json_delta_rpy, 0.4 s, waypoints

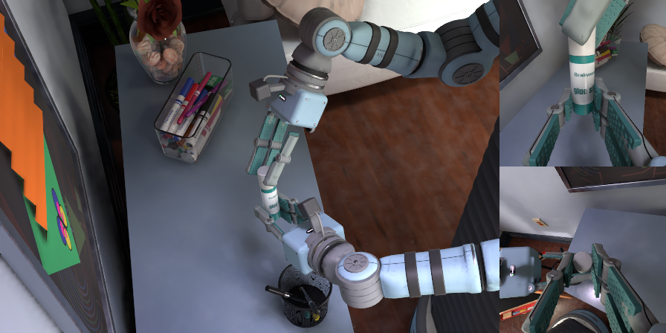R 558 -109 936, 48 48 -73, 35 -87 -33, 23. L 560 -82 858, 42 -81 -40, -90 -41 -11, 23. Camera 619 504 1894, -3 -55 -84, -99 16 -7

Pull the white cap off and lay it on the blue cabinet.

{"right": {"position": {"x": 0.9, "y": -8.5, "z": 24.3}, "rotation": {"roll": 0.1, "pitch": -0.2, "yaw": -0.1}, "grip": 0.00}, "left": {"position": {"x": -0.1, "y": 0.9, "z": -1.5}, "rotation": {"roll": 0.0, "pitch": 0.1, "yaw": 0.0}, "grip": 0.00}}
